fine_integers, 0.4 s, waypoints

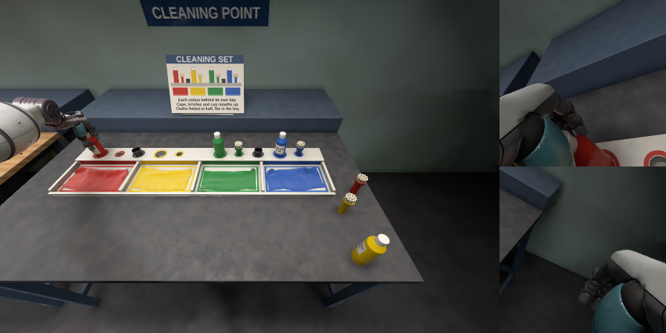R 423 -746 259, 0 0 -100, 98 -20 0, 56, tips 22 20 153, 30 96 155, 6 96 154. L 874 745 113, -1 0 -100, -92 -40 1, 59, tips 21 -18 153, 30 -98 155, 6 -98 155. Base. Head 0 46. Camera 200 0 636, 70 0 -72, 0 -100 0
42347,-74639,25928,-24317,-19879,-24,5576,2176,1980,15307,2975,9603,15455,573,9588,15398,87398,74547,11268,26250,-17192,-61,5918,2089,-1831,15342,2978,-9768,15471,578,-9810,15452,0,0,0,-8,7986

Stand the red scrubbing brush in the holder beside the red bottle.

42324,-74637,25907,-24317,-19880,-25,5547,2184,2005,15309,3001,9546,15455,576,9590,15393,87455,74518,12870,26112,-17267,12,6414,2103,-1587,15338,2975,-10032,15468,582,-10060,15446,-4,10,-1,9,7986
